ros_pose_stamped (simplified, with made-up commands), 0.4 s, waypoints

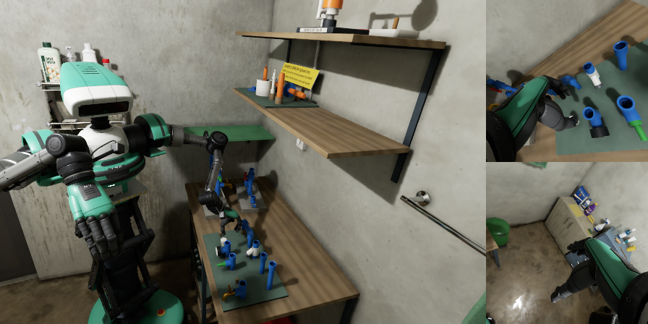R 536 -206 501, 0 0 -100, 100 0 0, 96, tips 15 -12 123, 21 106 124, 4 106 125, -13 107 122, -28 104 102. L 398 347 131, 0 1 -100, -30 -96 0, 48, tips 15 -15 125, 24 -78 126, 6 -78 125, -10 -40 66, -22 -39 60. Base. Camera 1085 -368 939, -61 68 -42, 72 69 7
right_pose: {position: {x: 0.5359, y: -0.2060, z: 0.5008}, orientation: {x: -0.707, y: -0.707, z: 0.002, w: 0.001}}
right_gripper: {position: 0.0960}
right_thumb: {thumb_x: 0.0149, thumb_y: -0.0120, thumb_z: 0.1231}
right_index: {index_x: 0.0211, index_y: 0.1056, index_z: 0.1242}
right_middle: {middle_x: 0.0039, middle_y: 0.1063, middle_z: 0.1253}
right_ring: {ring_x: -0.0126, ring_y: 0.1067, ring_z: 0.1216}
right_little: {little_x: -0.0282, little_y: 0.1043, little_z: 0.1022}
left_pose: {position: {x: 0.3979, y: 0.3466, z: 0.1311}, orientation: {x: -0.989, y: 0.149, z: 0.000, w: 0.003}}
left_gripper: {position: 0.0477}
left_thumb: {thumb_x: 0.0147, thumb_y: -0.0154, thumb_z: 0.1248}
left_index: {index_x: 0.0240, index_y: -0.0783, index_z: 0.1256}
left_middle: {middle_x: 0.0064, middle_y: -0.0780, middle_z: 0.1251}
left_ring: {ring_x: -0.0100, ring_y: -0.0400, ring_z: 0.0661}
left_little: {little_x: -0.0217, little_y: -0.0387, little_z: 0.0596}
base: {forward: 0.0000, left: 0.0000, turn_left: 0.000}

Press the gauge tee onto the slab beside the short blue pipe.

right_pose: {position: {x: 0.5350, y: -0.2057, z: 0.5015}, orientation: {x: -0.707, y: -0.707, z: 0.000, w: 0.000}}
left_pose: {position: {x: 0.4127, y: 0.3213, z: 0.1264}, orientation: {x: -0.989, y: 0.150, z: 0.000, w: 0.002}}
left_gripper: {position: 0.0476}
left_thumb: {thumb_x: 0.0146, thumb_y: -0.0155, thumb_z: 0.1249}
left_index: {index_x: 0.0241, index_y: -0.0780, index_z: 0.1256}
left_middle: {middle_x: 0.0063, middle_y: -0.0785, middle_z: 0.1251}
left_ring: {ring_x: -0.0101, ring_y: -0.0401, ring_z: 0.0655}
left_little: {little_x: -0.0214, little_y: -0.0387, little_z: 0.0597}
base: {forward: 0.0000, left: 0.0002, turn_left: -0.001}
